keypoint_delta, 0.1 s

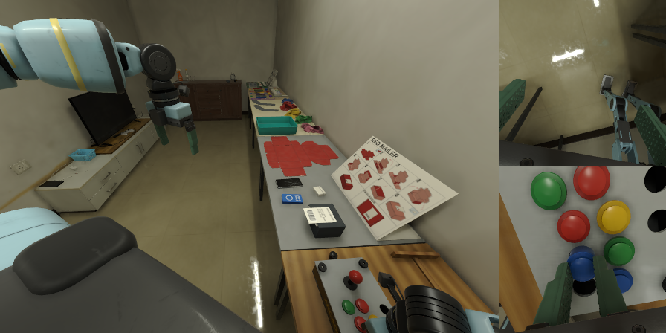R 296 563 70, 0 100 1, 100 0 7, 22. L -210 240 436, 0 100 0, 89 0 -45, 110. Base. Camera 650, 0 59 81, 100 0 0

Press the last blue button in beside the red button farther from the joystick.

R500500500509499501491500499 L500500500 B500500500
